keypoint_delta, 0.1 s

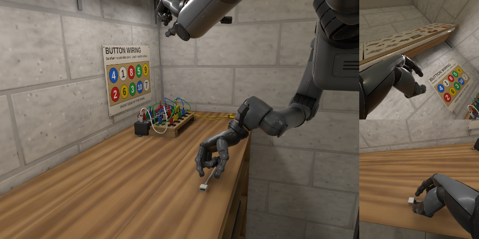R 76 328 634, -21 75 -63, -86 17 48, 12, tips 16 26 124, 25 67 125, 6 44 75, -13 40 67. L -38 -67 812, -47 57 68, 32 82 -47, 12, tips 17 -27 123, 25 -66 125, 6 -43 74, -13 -40 66. Base. Camera 1226, -1 27 96, 100 2 0

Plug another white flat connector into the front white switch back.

R489511489496501502504500498t500500500i500500500m500500500r500500500 L500500500501504498498497502t499500500i500500500m500500500r500500500 B500500500
